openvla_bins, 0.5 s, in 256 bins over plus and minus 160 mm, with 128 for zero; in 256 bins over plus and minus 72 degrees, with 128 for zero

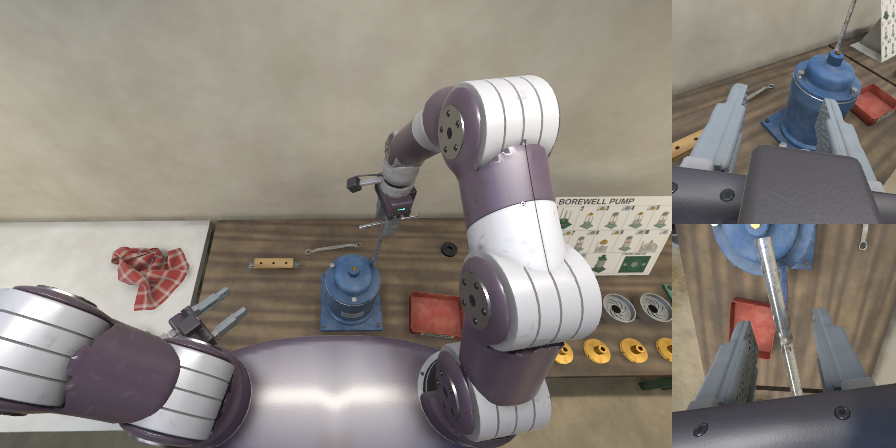R 118 -6 769, -4 58 81, -24 -79 56, 44. L -237 182 738, 68 -50 53, 72 59 -37, 56. Base. Camera 1062, 0 -55 -84

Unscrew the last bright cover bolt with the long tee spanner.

128 128 128 128 128 127 22 128 128 128 128 128 128 152 128 128 128
